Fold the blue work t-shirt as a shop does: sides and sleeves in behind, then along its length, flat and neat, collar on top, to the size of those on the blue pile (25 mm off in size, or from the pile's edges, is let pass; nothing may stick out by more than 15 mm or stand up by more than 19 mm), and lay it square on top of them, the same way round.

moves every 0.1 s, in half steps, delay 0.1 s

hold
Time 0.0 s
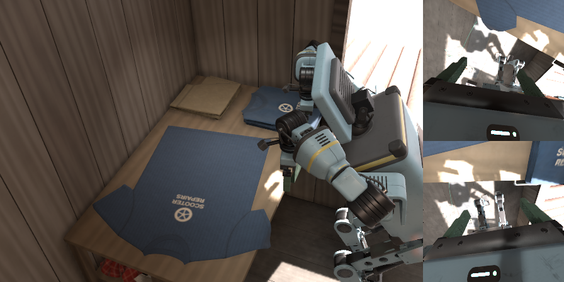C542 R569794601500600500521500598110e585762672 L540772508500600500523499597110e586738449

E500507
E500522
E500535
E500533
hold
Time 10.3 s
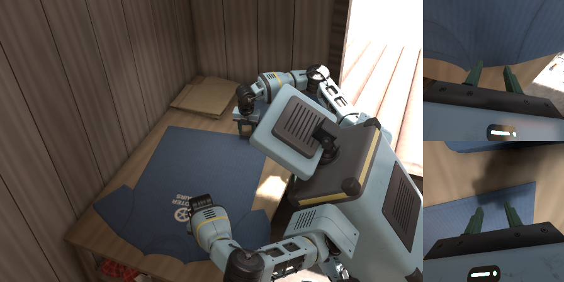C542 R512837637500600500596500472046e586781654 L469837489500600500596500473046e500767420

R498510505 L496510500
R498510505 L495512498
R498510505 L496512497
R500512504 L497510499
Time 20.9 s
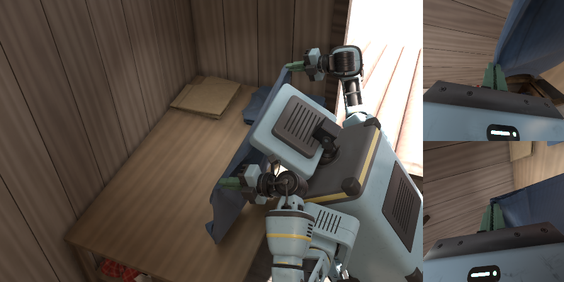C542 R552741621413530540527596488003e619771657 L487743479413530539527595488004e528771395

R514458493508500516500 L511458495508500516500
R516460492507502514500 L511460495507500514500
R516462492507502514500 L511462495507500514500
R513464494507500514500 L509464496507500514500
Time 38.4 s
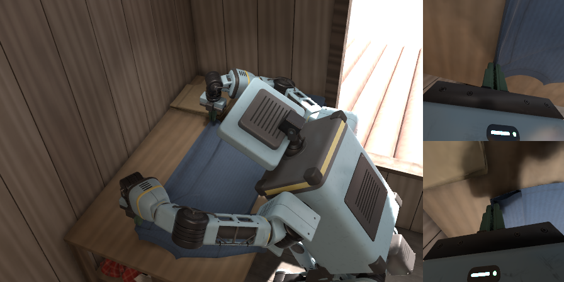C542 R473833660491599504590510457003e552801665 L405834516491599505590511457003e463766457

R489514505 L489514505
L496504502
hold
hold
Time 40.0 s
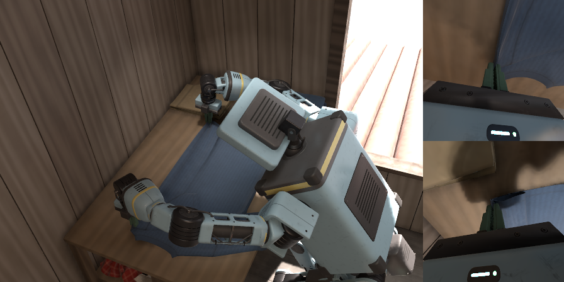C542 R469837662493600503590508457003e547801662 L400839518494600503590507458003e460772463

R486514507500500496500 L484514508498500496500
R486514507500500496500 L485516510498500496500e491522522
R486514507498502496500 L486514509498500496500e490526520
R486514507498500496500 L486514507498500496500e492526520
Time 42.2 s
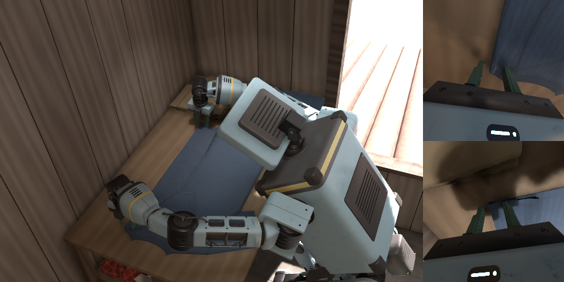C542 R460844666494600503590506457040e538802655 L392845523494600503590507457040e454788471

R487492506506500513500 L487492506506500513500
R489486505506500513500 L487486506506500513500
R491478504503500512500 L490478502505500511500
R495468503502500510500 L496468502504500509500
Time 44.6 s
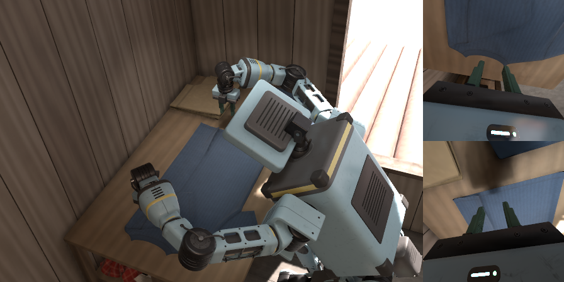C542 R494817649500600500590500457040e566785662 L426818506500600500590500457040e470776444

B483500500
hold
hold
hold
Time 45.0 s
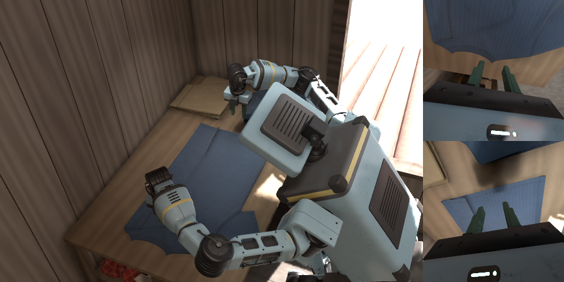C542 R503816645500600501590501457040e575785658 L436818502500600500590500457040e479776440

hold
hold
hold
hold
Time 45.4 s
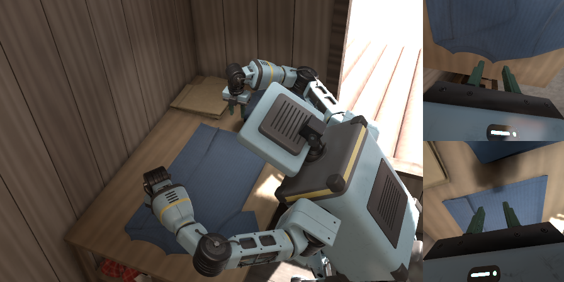C542 R503816645500600500590500457040e574785658 L435818502500600500590500457040e478776440

B493500500
B481500500
B473500500
B474500500
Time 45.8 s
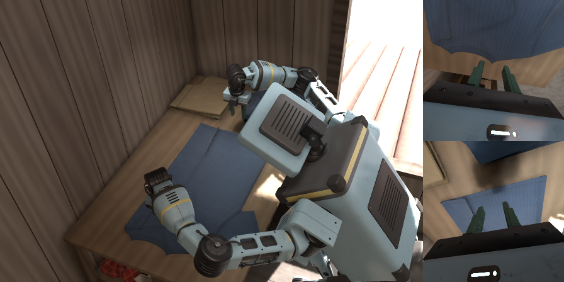C542 R505817644500600500590500457040e577785657 L437819502500600500590500457040e481776439

hold
hold
hold
hold
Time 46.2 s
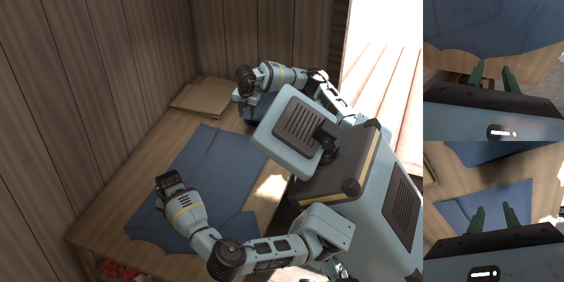C542 R512816641500600500590501457040e583785654 L444818498500600500590500457040e488776436

hold
hold
hold
hold
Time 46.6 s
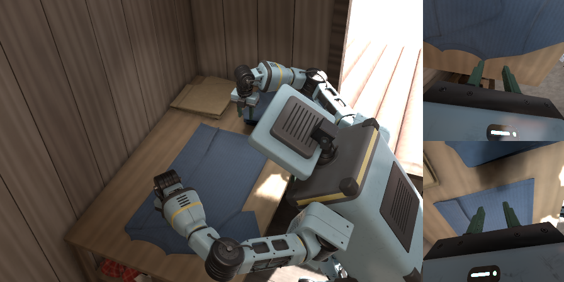C542 R511816641500600500590500457040e583785654 L444818498500600500590500457040e487776436

hold
hold
R507506497 L521508501
R516514492e517500507 L542516504
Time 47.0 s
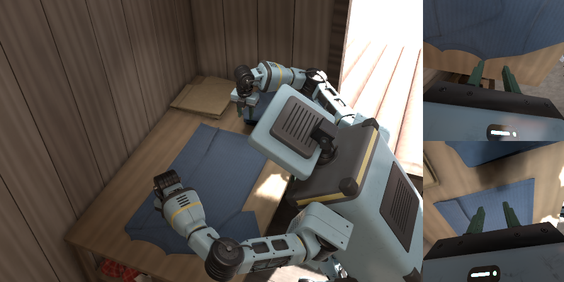C542 R511816641500600500590500457040e583785654 L443818498500600500590500457040e487776436

R523520489e527494509 L560520505
R527522487e529496510 L569522505
R530528484 L575526504
R532528483 L580528506
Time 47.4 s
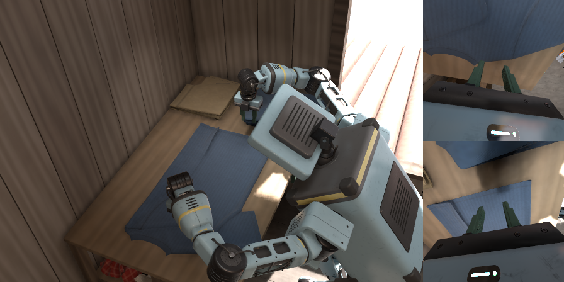C542 R516820639500600501590500457040e588785656 L455822499500600500590500457040e489777431

R533530482 L588530507
R535530481 L590530508
R535530481 L590530508e505508487
R536530483497500499500 L589532506e503510488
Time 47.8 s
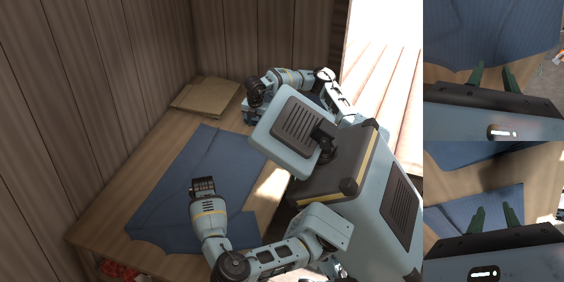C542 R523827635500600501590501457040e594788659 L473828501500600500590500457040e491778426

R534530484 L588532507e500506496
R533530482 L583530507e497504504
R530526484 L579526507
R526524485 L571524506
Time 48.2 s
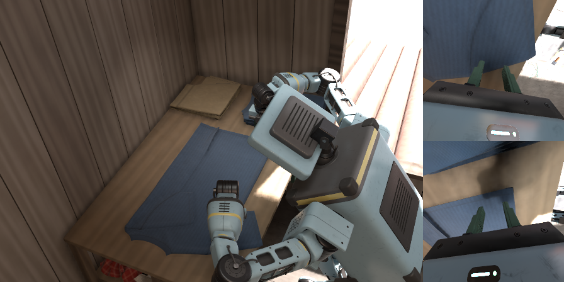C542 R530833631500600500590500457040e599791660 L492834502500600500590500457040e491780425

R523520489 L560520505
R522518490 L550518503
L529510501500500500500
R504502498 L510504502
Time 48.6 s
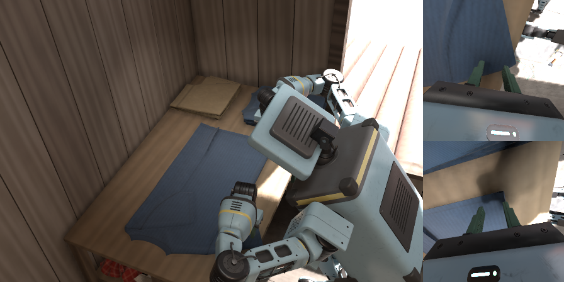C542 R535837629500600500590500457040e603793661 L506839503500600500590500457040e490778427

hold
hold
hold
hold
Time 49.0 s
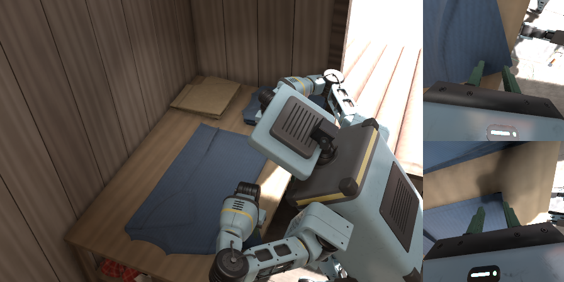C542 R536838628500600500590500457040e604793661 L507839503500600500590500457040e490778428

R498502501 L500502500
R498508501 L502506499
R498512501 L503510501
R499512503 L503510501
R497512504 L503510501
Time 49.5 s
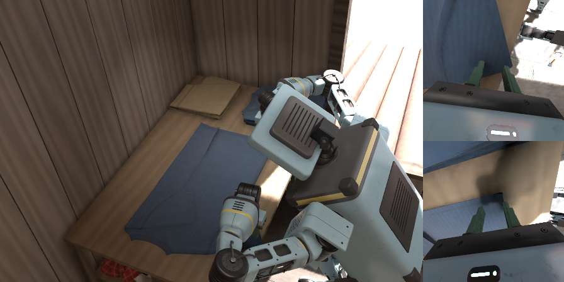C542 R535839629500600500590500457040e604793661 L508841503500600500590500457040e490779428

R497512504 L502512499500498500500
R498510501 L500512500
R500510500 L500512500e496514500
R500512500 L500510500
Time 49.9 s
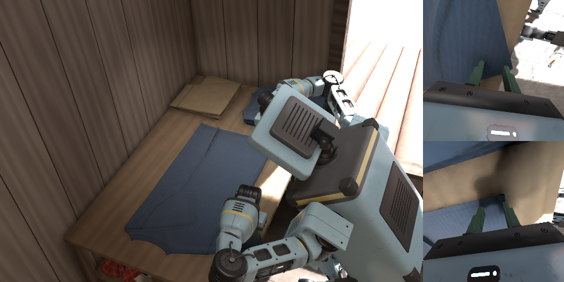C542 R535842629500600500590500457040e604795662 L508843503500600500591500458040e489779429

R500512500 L500512500
R500512500 L500512500
R500512500 L500512500
R500512500 L500510500
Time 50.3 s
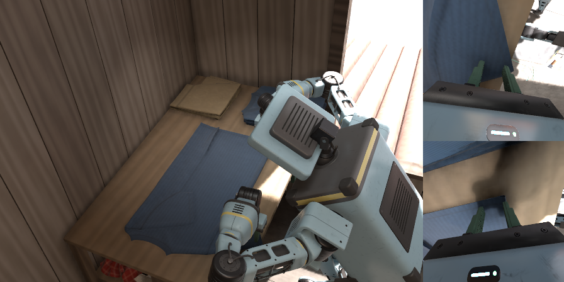C542 R535844629500600500590500457040e604796662 L508846503500600500591500458040e489781429

R500510500 L500510500
R500510500 L500510500
R500510500 L500510500
R500510500 L500508500
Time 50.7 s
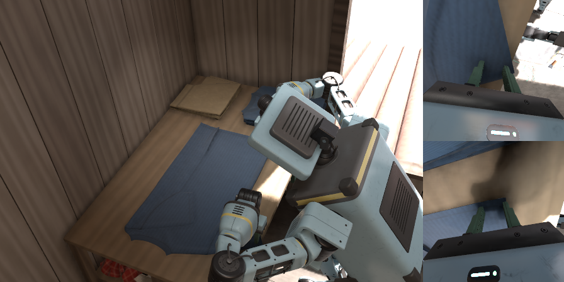C542 R535846629500600500590500457040e604796662 L508848503500600500591500458040e488782429

R500498500 L500500500
hold
hold
hold
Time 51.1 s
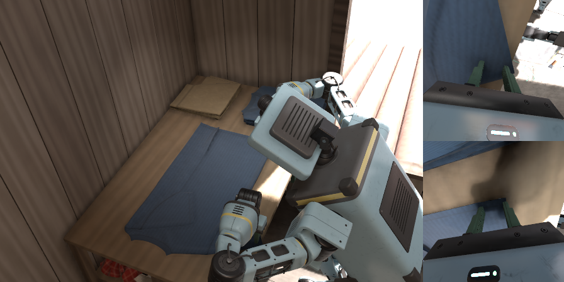C542 R535846629500600500590500457040e604796662 L508848503500600500591500458040e488782429

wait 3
R500504500 L498502501
R500506500 L498504501
R500506500
R500508500 L500504500
hold
L500506500
R500506500498500501500
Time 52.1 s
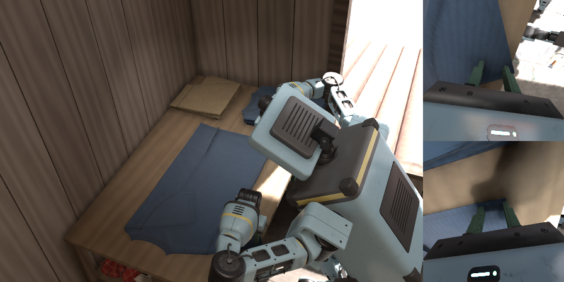C542 R535847629500600500590500457040e604797662 L508848503500600500591500458040e488782429

hold
hold
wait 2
R500506500500500500492 L500504500500500500492
hold
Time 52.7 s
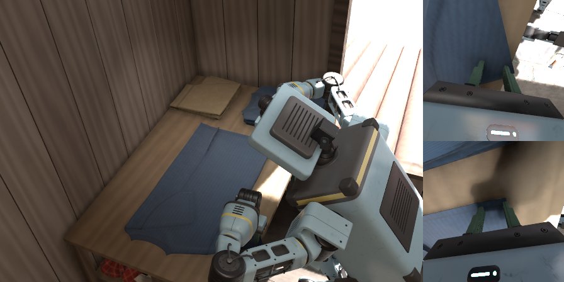C542 R535847629499600500590500457040e604797662 L508848503500600500591500458040e488782429

R500506500500500500492 L498506501500500500492
R500506500500500500492 L498506501500500500492
R500506500500500500492 L500504500500500500492
R500508500499500498492 L500504500500500500492
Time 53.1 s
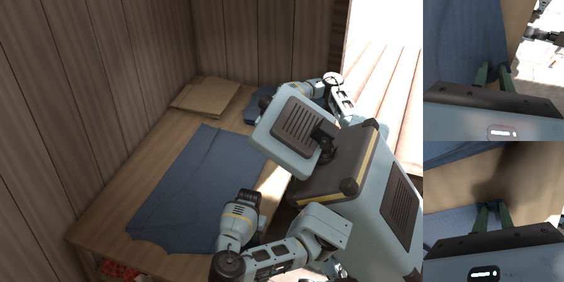C542 R535847629499600500590501457021e604797662 L508848503500600500591500458021e488782429

R500506500499500498492 L500506500500500500492
R500506500500500500492 L500506500500500500492
R500506500500500500494 L500504500500500500494
R500508500500500500496 L500504500500500500497
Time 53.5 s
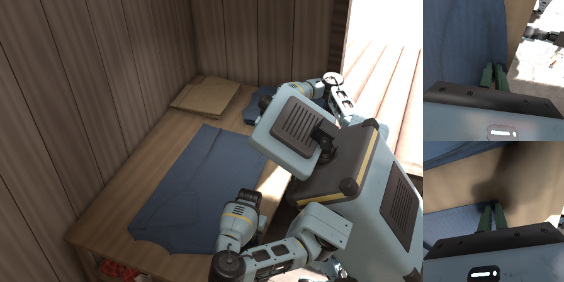C542 R535847629499600500590501457006e604797662 L508848503500600500591500458006e488782429

R500506500499500498497 L498506501500500500497
hold
hold
R500508500500500500497 L499504498
hold
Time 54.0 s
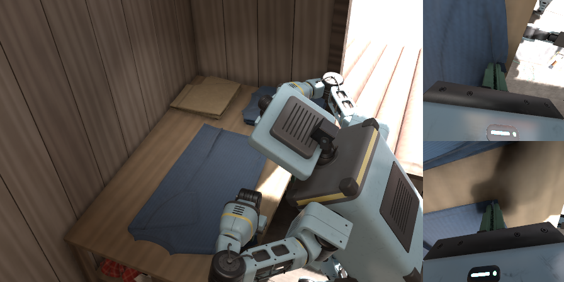C542 R535847629500600500590500457003e604797662 L508848503500600500591500458003e488782429

R500506500
L500506500
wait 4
L500504500
hold
hold
L500506500
hold
hold
R501502502 L500492500499502498500
R501498502 L497480499
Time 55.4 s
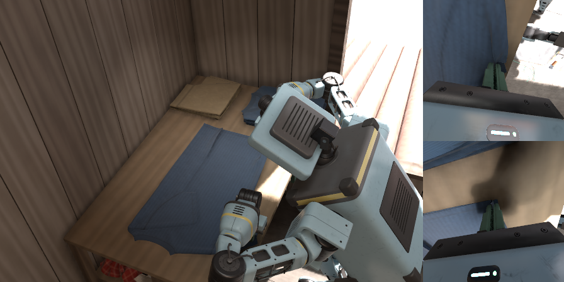C542 R535847629499600500590501457003e604797662 L508848503500600501591500458003e488782429

R499492503 L496468502
R499486503 L495460503
R496484502 L491454504
R495482503 L489452505
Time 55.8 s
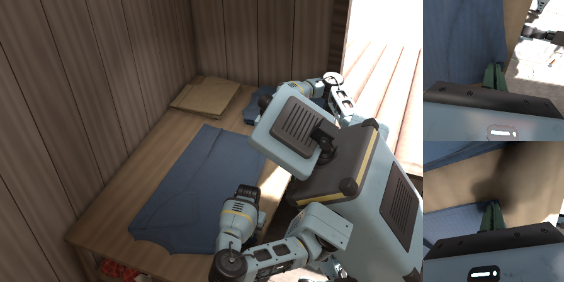C542 R535845629500600500590500457003e604796662 L507842504500600500590500457003e490779429

R495482503 L484450508e503486507
R495482503 L480450509
R491482504 L475450512
R490480507 L469448515498500501500
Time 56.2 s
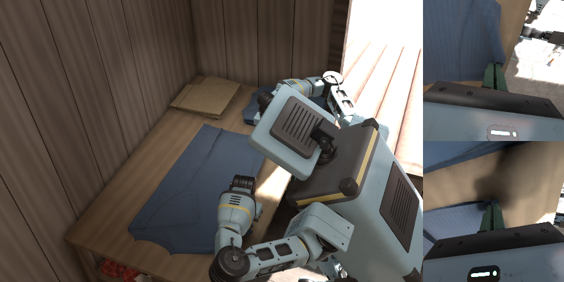C542 R534841630500600500591500457003e603795661 L504831505501600500590500457003e491775429

R488482508 L464450517
R486484507 L458454520500500500500
R486484507 L454458520
R486484507 L450460521e493492523
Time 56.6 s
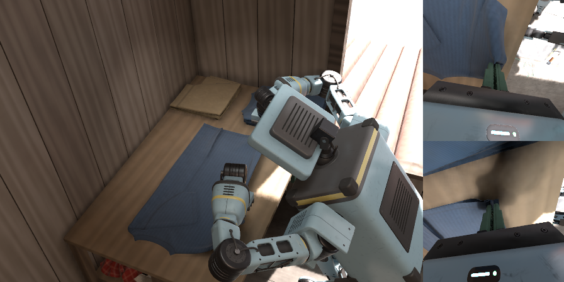C542 R531837631500600500590500457003e601794661 L496820509501600500590499457003e491771432

R484488508 L449464524
R482490509 L449470524
R482490509 L448476525
R483492510502502499500 L447480523
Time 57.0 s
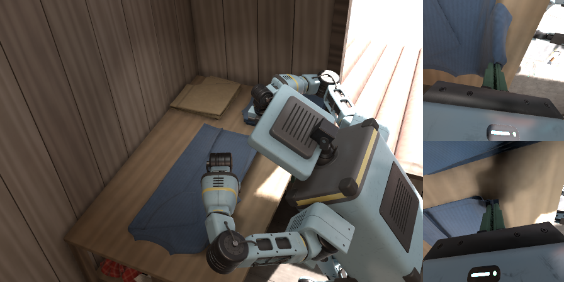C542 R528834633500600500591500457003e598793660 L485813514501600500590499457003e490768438

R485494510 L449484522
R484496508500500500500 L451488523
R486498507 L455494521e488506530
R486500507 L458496520e489506528
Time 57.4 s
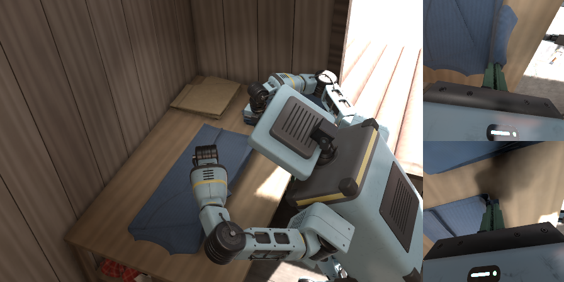C542 R524833635500600500590500457003e595792660 L474809519501600500590499457003e488767444

R487500506 L462498518
R491500504 L469500515
R495500503 L482502509
hold
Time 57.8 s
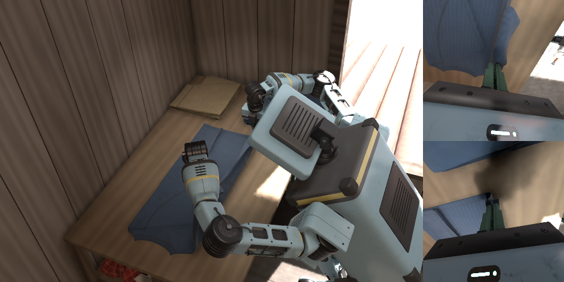C542 R522833636500600500590500457003e593792659 L466809523501600500590499457003e486767450

hold
hold
hold
hold
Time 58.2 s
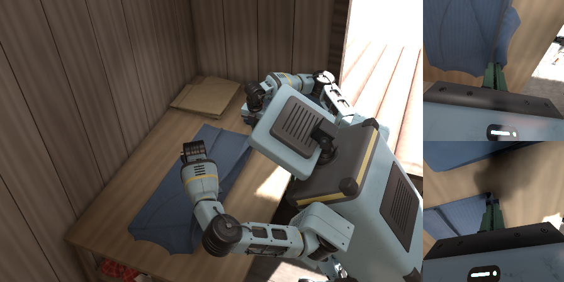C542 R521833636500600500590500457003e593792659 L465809523500600500590500457003e486767450

hold
hold
hold
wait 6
R504500498 L504500498 B501500500
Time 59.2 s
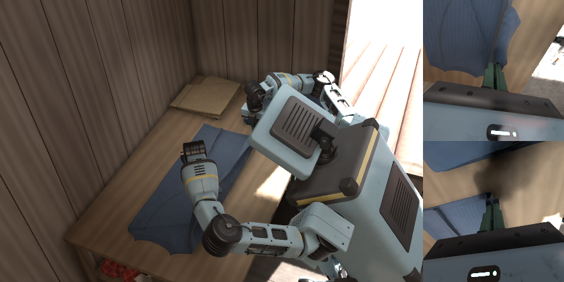C542 R521833636500600500590500457003e593792659 L465809523500600500590500457003e486767450

R507500497 L507500497 B504500500
R511500495 L511500495 B506500500
R513500494 L513500494 B508500500
R516500492 L516500492 B509500500
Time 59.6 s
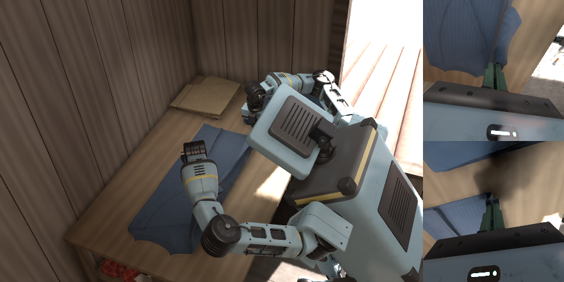C542 R522833636500600500590500457003e593792660 L466809523500600500590500457003e485767450

R520500491 L520500491 B511500500
R522500490 L522500490 B512500500
R523500489 L523500489 B514500500
R525500488 L525500488 B515500500
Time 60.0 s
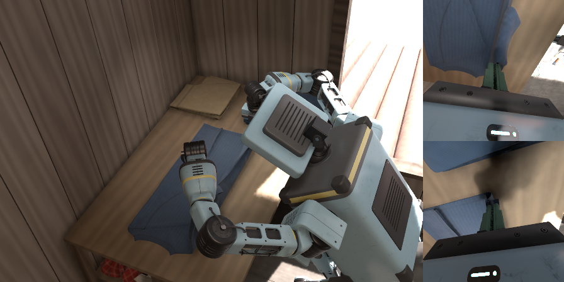C542 R522833636500600500590500457003e592792663 L466809523500600500590500457003e482767449

R527500487e520496504 L527500487 B516500500
R529500486e521492503 L527502487499500498500 B516500500
R529500486 L528500484 B516500500
R530500488 L529500486e503506483 B516500500
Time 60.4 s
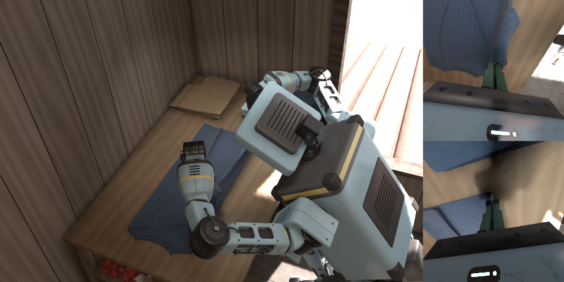C542 R521832636500600500590500457003e590792666 L465809523501600500590499457003e477766448

R529500486499500498500 L529500486 B516500500
R525500488 L525500488 B515500500
R523500489 L525500488 B514500500
R523500489 L525500488 B513500500
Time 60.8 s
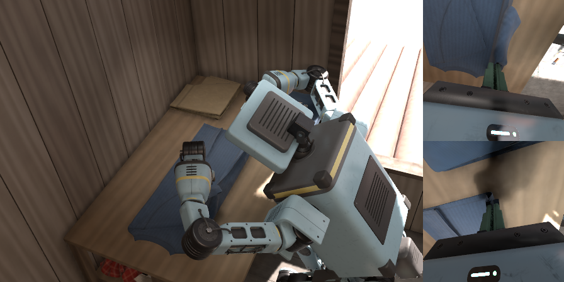C542 R521833636501600500590500457003e588792670 L465809523501600500590499457003e472767448

R522500490 L522500490 B512500500
R518500491 L516500492 B510500500
R514500493 L514500493 B508500500
R513500494 L513500494 B507500500
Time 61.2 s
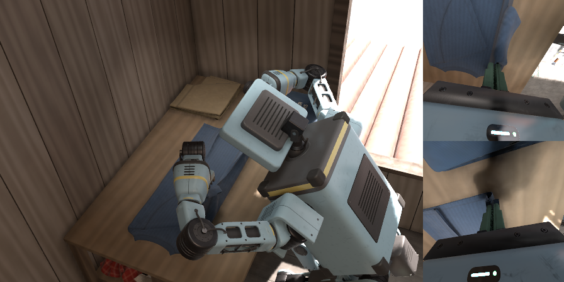C542 R521833636501600500590499457003e586792673 L465809523501600500590499457003e469767447

R509498496 L509500496 B505500500
R505500497 L504500498 B503500500
hold
hold
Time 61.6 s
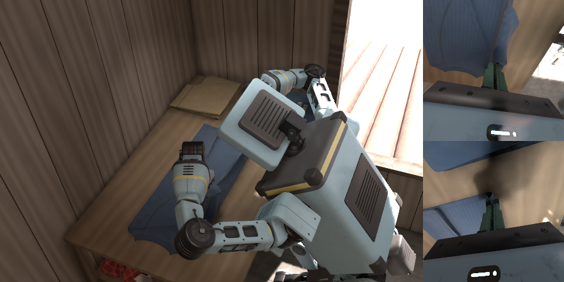C542 R521833636501600500590499457003e586793674 L465809523501600500590499457003e467766447

hold
L500500500
hold
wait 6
R496496502 L487498506
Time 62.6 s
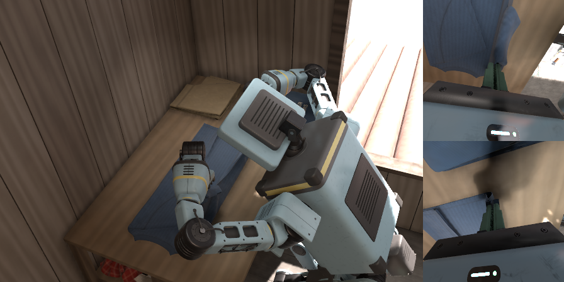C542 R521833636501600500590499457003e586793674 L465809523501600500590499457003e467766447

R491494504 L475498512501500502500
R487496506 L464502517
R486500507501500502500 L460506519
R486504509 L457510521
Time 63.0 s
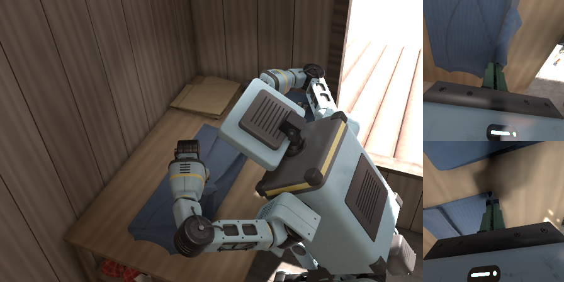C542 R519832637501600500590499457003e584792673 L459809526500600500590500457003e466766450

R485506510 L453514522
R484506508 L451520523
R484506508 L451524523e485516525
R484510508 L450528521e484518527
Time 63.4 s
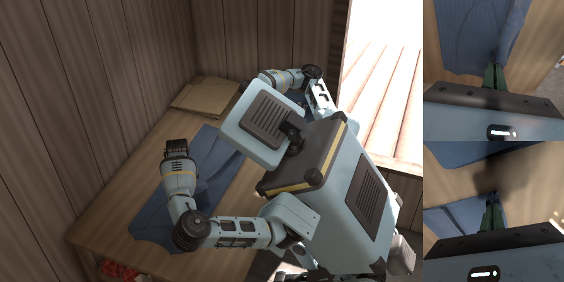C542 R516833639500600500590500457003e583793673 L449812531500600500590500457003e464767455

R484512508 L452532521e485520525
R486512507 L455536521
R486514509 L458540520
R488514508 L462544518
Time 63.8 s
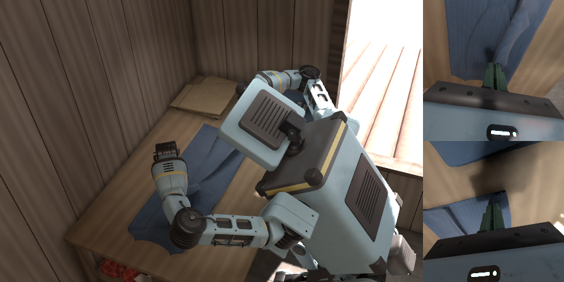C542 R512835640500600500590500457003e581794673 L439820535500600500590500457003e461771461

R489516505 L466546516
R491516504 L470548512
R493516503 L474548510
R495514503 L480546509
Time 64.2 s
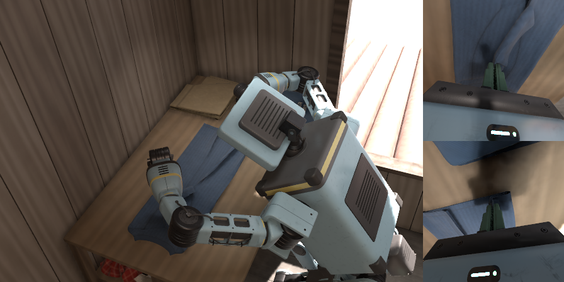C542 R510839642500600500590500457003e579795673 L432830538500600500590500457003e458775465

R495514503 L486546507
R496514502 L491542504
R498514501 L493538503
R500512500 L495536503e496520500
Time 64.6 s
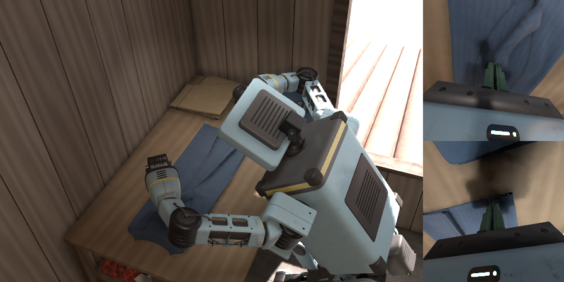C542 R509842642500600500590500457003e579796673 L429839540500600500590500457003e457779468

R501510502 L498530501e496518500
R501506502 L499518498e496512502
hold
hold
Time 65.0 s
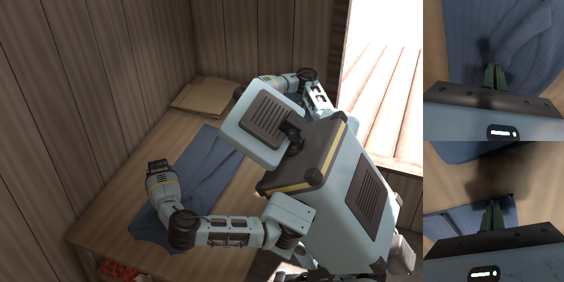C542 R509844642500600500590500457003e579797673 L429845540500600500590500457003e456783468

hold
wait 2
R498500501500500500540 L498500501500500500540
R495498503500500500540 L496498502500500500540
R493498503500500500540 L494496505500500500540
